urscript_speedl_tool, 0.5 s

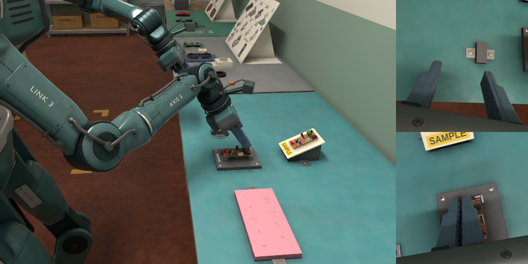R 122 445 796, 56 83 6, 11 0 -99, 3. L -9 360 987, 59 81 -3, -4 -1 -100, 50. Base. Camera 494, 0 46 89, 100 -1 0

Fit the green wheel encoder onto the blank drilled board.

speedl(in_tool([-0.011, 0.001, 0.016, 0.00, 0.00, 0.00]), a=5) # right
rq_move(254) # right
speedl(in_tool([0.000, 0.000, 0.000, 0.00, 0.00, 0.00]), a=5) # left
rq_move(139) # left
set_base([0.000, 0.000, 0.000])
